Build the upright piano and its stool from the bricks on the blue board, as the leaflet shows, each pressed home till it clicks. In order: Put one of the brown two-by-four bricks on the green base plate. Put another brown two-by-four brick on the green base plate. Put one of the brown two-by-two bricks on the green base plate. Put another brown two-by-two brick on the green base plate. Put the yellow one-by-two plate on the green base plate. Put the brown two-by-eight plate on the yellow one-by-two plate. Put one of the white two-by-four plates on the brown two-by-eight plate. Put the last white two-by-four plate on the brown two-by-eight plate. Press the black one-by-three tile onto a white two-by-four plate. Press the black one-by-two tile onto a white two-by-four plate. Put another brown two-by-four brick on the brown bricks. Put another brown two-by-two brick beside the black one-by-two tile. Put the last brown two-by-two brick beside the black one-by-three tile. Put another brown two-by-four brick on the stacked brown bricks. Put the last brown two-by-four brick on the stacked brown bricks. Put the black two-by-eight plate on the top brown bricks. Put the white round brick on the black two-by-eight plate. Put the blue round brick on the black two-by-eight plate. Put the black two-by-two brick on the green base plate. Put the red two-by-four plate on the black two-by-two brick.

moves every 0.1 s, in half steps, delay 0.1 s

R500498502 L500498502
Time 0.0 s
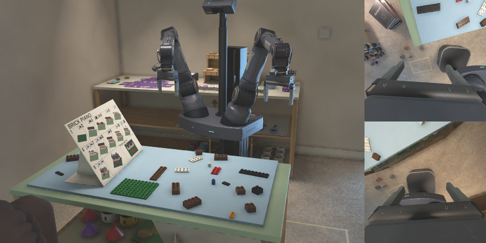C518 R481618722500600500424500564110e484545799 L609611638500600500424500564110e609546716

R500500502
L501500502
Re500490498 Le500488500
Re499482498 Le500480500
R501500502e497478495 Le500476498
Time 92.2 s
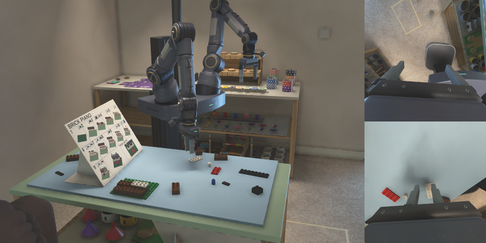C518 R508666634500600499448500585031e504532655 L595607745500600500423500436110e559505800

R520540528500488500500
R508532510
R501518502
R498506501
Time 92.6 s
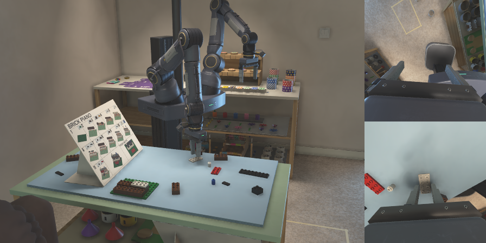C518 R514674641500600500439500580031e511539653 L595607745500600500423500436110e559505800

hold
hold
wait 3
R498500500
hold
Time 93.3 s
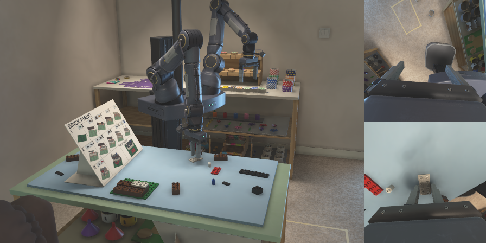C518 R514676641500600500440500580031e511540652 L595607745500600500423500436110e559505800

hold
hold
R500500502500498500500
hold
hold
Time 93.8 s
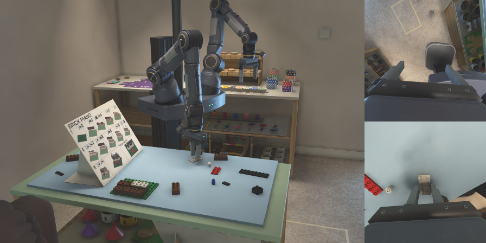C518 R514676641500600500439500579031e511540652 L595607745500600500423500436110e559505800

R498498500
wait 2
R498504500
R498510500
R500512500
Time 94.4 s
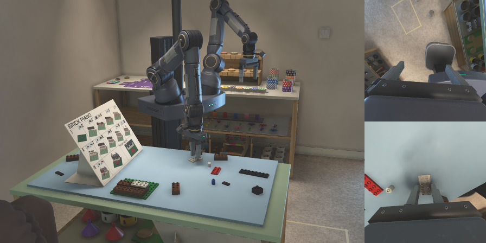C518 R514676641500600500439500579031e511540652 L595607745500600500423500436110e559505800

R500508500
R498504501
R498502501
hold
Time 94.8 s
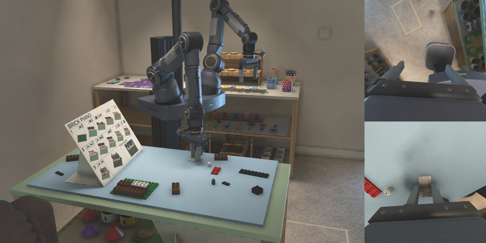C518 R514678640500600500439500579031e511542651 L595607745500600500423500436110e559505800

hold
R500498500500500500483
hold
hold
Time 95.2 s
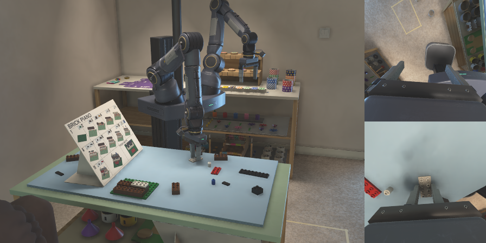C518 R514678641500600500439500579031e511542651 L595607745500600500423500436110e559505800

R498500501
hold
hold
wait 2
R495476497500504500500
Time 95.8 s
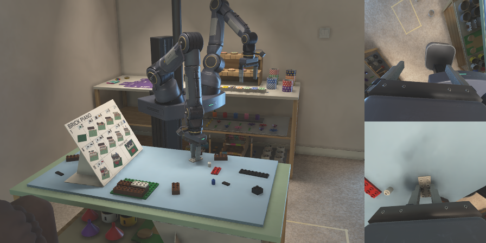C518 R514678640500600500439500579025e511542650 L595607745500600500423500436110e559505800

R484454488500510500500
R459442467500520500500
R434444442500528500500
R419458426500532500500
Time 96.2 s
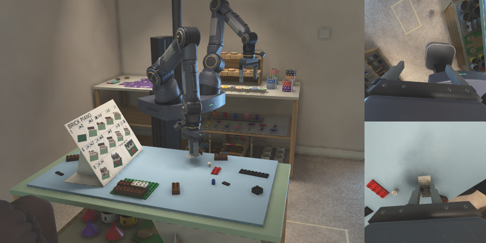C518 R510670637500600500446500584025e506535653 L595607745500600500423500436110e559505800

R411470420500534500500
R407480419500534500500
R407484417500534500500
R409486420500534500500
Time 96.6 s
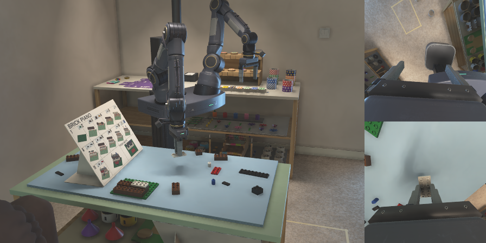C518 R491663620500600501468499595025e493532649 L595607745500600500423500436110e559505800

R407486419498534501500
R409486420498534501500
R411486420500532500500
R407488417500534500500
